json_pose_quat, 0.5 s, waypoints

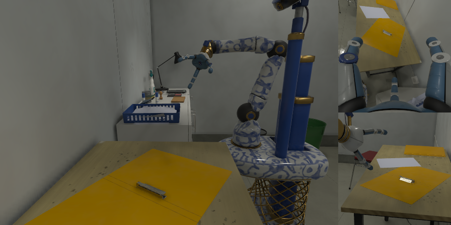R 353 138 311, 37 81 -46, 88 -47 -11, 142, tips 0 -82 147, 71 41 147, -71 41 147. Camera 382 1063 376, 9 -96 -26, -100 -8 -3
{"arm": {"position": [0.353, 0.138, 0.311], "rotation": [0.308, -0.746, -0.414, -0.421], "gripper": 0.142, "thumb": [0.000, -0.082, 0.147], "index": [0.071, 0.041, 0.147], "middle": [-0.071, 0.041, 0.147]}}

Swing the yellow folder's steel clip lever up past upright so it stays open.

{"arm": {"position": [0.364, 0.179, 0.302], "rotation": [0.281, -0.758, -0.419, -0.415], "gripper": 0.123, "thumb": [0.000, -0.070, 0.147], "index": [0.060, 0.034, 0.147], "middle": [-0.060, 0.034, 0.147]}}
